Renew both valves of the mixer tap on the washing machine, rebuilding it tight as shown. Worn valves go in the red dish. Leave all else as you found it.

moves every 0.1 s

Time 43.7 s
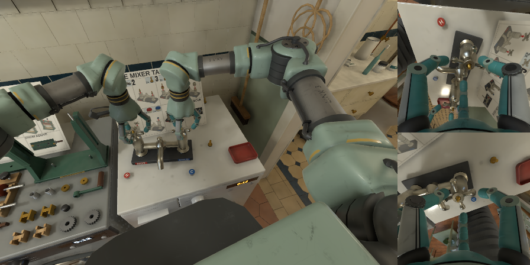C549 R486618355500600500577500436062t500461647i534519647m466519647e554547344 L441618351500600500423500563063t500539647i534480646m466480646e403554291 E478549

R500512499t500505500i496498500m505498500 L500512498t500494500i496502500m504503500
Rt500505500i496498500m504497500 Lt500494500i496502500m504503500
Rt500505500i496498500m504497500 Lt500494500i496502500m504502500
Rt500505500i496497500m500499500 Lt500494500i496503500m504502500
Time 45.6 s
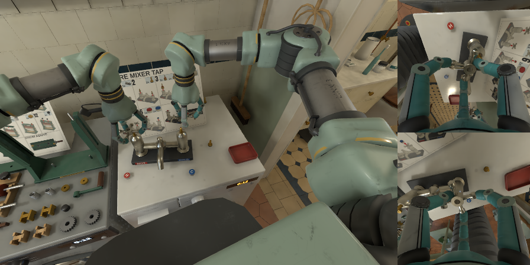C549 R491609363500600500582500443048t500469646i528516646m472516646e558542343 L442609341500600500431500572048t500530646i528483646m471483646e396549287 E478549

R524545536500489500500 L506545453499517500500
R521552532501489500500 L505551459500517500500
R519556527501489500500 L505555463500517500500
R516558522501489500500 L504558469500516500500
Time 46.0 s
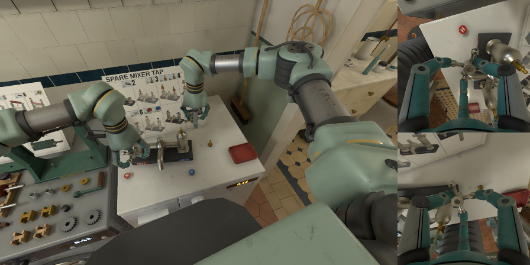C549 R498626374500600499588500453048t500469646i528516646m472516646e560551343 L444625327500600500445500584048t500530646i528483646m471483646e390560282 E478549

R512559517501489500500 L504560474500516500500
R509557511501490500500 L502558481500515500500
R505553506501491500500 L501554488500514500500
R503543502 L500543493
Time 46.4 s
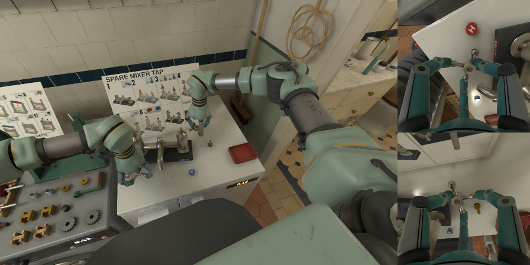C549 R501642379500600499593500463048t500469646i528516646m472516646e557562343 L445642321500600500459500591048t500530646i528483646m471483646e390571279 E478549

R501532500501496500500 L500533496500505500500
R500521499 L500521498
R500513499 L500514498
R500507498 L500507499
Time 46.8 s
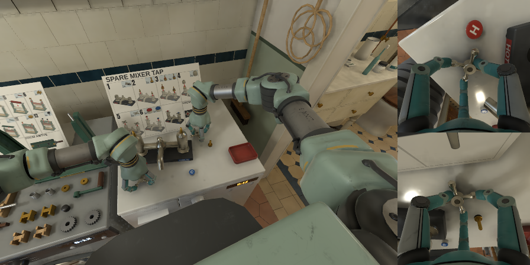C549 R501654380500600500594500467048t500469646i528516646m472516646e555568342 L445654320500600499465500594048t500530646i528483646m471483646e391577278 E478549

Li486510495m515509495
hold
hold
hold
